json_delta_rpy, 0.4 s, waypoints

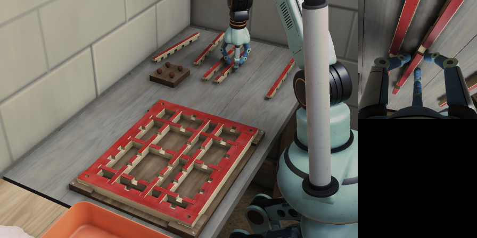R 352 -330 23, 0 0 -100, -100 3 0, 34, tips 0 -25 146, 21 12 146, -21 13 146. Base. Camera -245 1161 889, 40 -71 -58, -87 -49 0

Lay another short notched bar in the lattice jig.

{"arm": {"position": {"x": 0.2, "y": -0.1, "z": -1.9}, "rotation": {"roll": 0.0, "pitch": -0.1, "yaw": 0.0}, "grip": 0.13, "thumb": {"thumb_x": 0.0, "thumb_y": 11.0, "thumb_z": 0.0}, "index": {"index_x": -10.0, "index_y": -6.0, "index_z": 0.0}, "middle": {"middle_x": 10.0, "middle_y": -6.0, "middle_z": 0.0}}, "base": {"forward": -0.1, "left": -0.1, "turn_left": 0.0}}
